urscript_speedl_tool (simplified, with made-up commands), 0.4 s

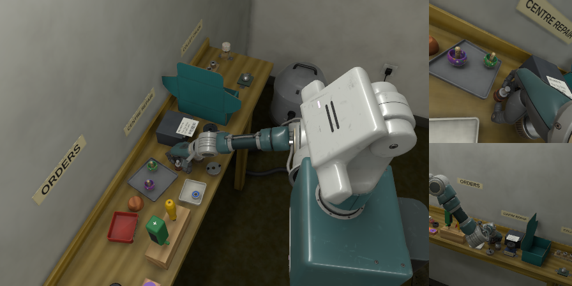R -139 1183 757, -12 99 -11, -80 -3 60, 23, tips 16 20 106, 17 73 108, 6 43 69, -10 41 63, -21 39 56. Base. Camera 1185, 0 81 59, 100 0 0

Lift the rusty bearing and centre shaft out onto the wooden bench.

speedl(in_tool([0.014, 0.002, -0.084, 0.00, 0.00, 0.00]), a=5)
rq_move(194)
set_thumb([0.000, 0.000, 0.000])
set_index([0.000, 0.000, 0.000])
set_middle([0.000, 0.007, 0.004])
set_ring([0.000, 0.000, 0.003])
set_little([-0.001, 0.000, 0.003])
set_base([0.000, 0.000, 0.000])
